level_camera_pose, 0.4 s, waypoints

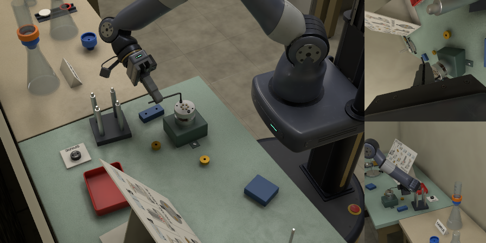R -82 869 934, 52 47 -71, -19 88 44, 3. Base. Camera 1009, -1 72 70, 100 2 0
R479717484552547429481588544003 B500500500

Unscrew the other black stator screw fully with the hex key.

R480715484546550426483586548000
